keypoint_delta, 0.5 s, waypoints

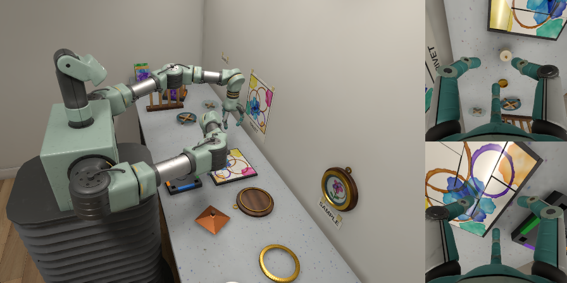R 43 837 976, 7 100 3, -92 8 -38, 85, tips 0 -51 146, 43 25 146, -44 25 147. L 130 737 1184, 0 100 0, -50 0 -87, 62, tips 0 39 147, 34 -20 147, -34 -20 147. Base. Camera 876, 3 59 81, 100 -6 0

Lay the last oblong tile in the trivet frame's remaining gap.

R540406498512500506484499494t500493500i507504500m493505500 L500500500502501505497501497t500499500i500500500m500500500 B500500499
